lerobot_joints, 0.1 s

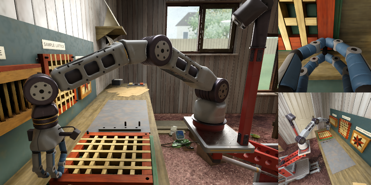R joints -33 59 53 0 69 -57, 915 406 911, 0 0 -100, 0 100 0, 0, tips 19 -3 145, 18 7 146, -18 6 146, -18 -4 146. Torso joints 395. Camera 657 808 1245, 1 -97 -23, -100 -1 0
{"j1.pos": -32.9, "j2.pos": 58.6, "j3.pos": 52.7, "j4.pos": 0.0, "j5.pos": 68.8, "j6.pos": -57.2, "grip.pos": 0, "thumb_x.pos": 19.0, "thumb_y.pos": -2.6, "thumb_z.pos": 145.3, "index_x.pos": 18.4, "index_y.pos": 6.9, "index_z.pos": 146.5, "middle_x.pos": -18.4, "middle_y.pos": 5.5, "middle_z.pos": 146.4, "ring_x.pos": -18.4, "ring_y.pos": -4.1, "ring_z.pos": 146.5, "t1.pos": 394.9}

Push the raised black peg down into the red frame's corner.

{"j1.pos": -33.0, "j2.pos": 58.0, "j3.pos": 53.2, "j4.pos": 0.0, "j5.pos": 68.9, "j6.pos": -57.1, "grip.pos": 0, "thumb_x.pos": 18.0, "thumb_y.pos": 15.4, "thumb_z.pos": 134.3, "index_x.pos": 18.4, "index_y.pos": -23.1, "index_z.pos": 128.0, "middle_x.pos": -18.4, "middle_y.pos": -24.0, "middle_z.pos": 127.4, "ring_x.pos": -18.4, "ring_y.pos": 25.4, "ring_z.pos": 127.0, "t1.pos": 394.9}
